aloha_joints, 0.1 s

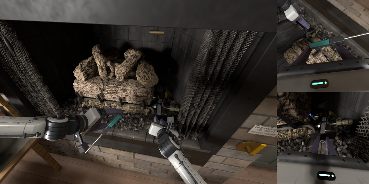R joints 15 4 -36 82 -28 -42 -112, 617 -63 580, 87 8 -49, -9 -95 -31, 26. L joints 86 59 -121 117 8 -27 -35, 526 171 676, 66 -41 -62, -25 66 -71, 105. Torso joints 189. Base. Head 6 40. Camera 153 8 1168, 76 7 -64, 10 -100 0
[1.501, 1.037, -2.119, 2.036, 0.142, -0.472, -0.613, 0.82, 0.255, 0.068, -0.624, 1.428, -0.495, -0.729, -1.952, 0.20, 0.189, 0.000, 0.000, 0.000, 0.097, 0.699]

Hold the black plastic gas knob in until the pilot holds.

[1.501, 1.033, -2.122, 2.033, 0.146, -0.474, -0.617, 0.81, 0.273, 0.059, -0.615, 1.388, -0.516, -0.699, -1.936, 0.00, 0.189, 0.000, 0.000, 0.000, 0.097, 0.699]
